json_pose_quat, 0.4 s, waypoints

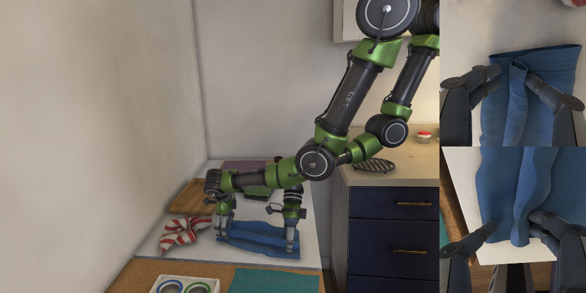R 345 227 27, 7 5 -100, 53 -85 0, 42, tips 0 -30 145, 12 29 146, -12 29 146. L 569 301 27, 5 2 -100, 34 -94 -1, 32, tips 0 25 145, 12 -24 146, -12 -24 146. Base. Camera -167 997 644, 70 -66 -27, -71 -70 -9
{"right": {"position": [0.345, 0.227, 0.027], "rotation": [0.015, -0.960, -0.276, -0.042], "gripper": 0.042, "thumb": [0.000, -0.030, 0.145], "index": [0.012, 0.029, 0.146], "middle": [-0.012, 0.029, 0.146]}, "left": {"position": [0.569, 0.301, 0.027], "rotation": [0.008, -0.984, -0.175, -0.024], "gripper": 0.032, "thumb": [0.000, 0.025, 0.145], "index": [0.012, -0.024, 0.146], "middle": [-0.012, -0.024, 0.146]}, "base": [0.000, 0.000, 0.000]}

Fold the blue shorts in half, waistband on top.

{"right": {"position": [0.344, 0.230, 0.027], "gripper": 0.043, "thumb": [0.000, -0.031, 0.145]}, "left": {"position": [0.567, 0.304, 0.027], "index": [0.012, -0.024, 0.147], "middle": [-0.012, -0.024, 0.147]}}
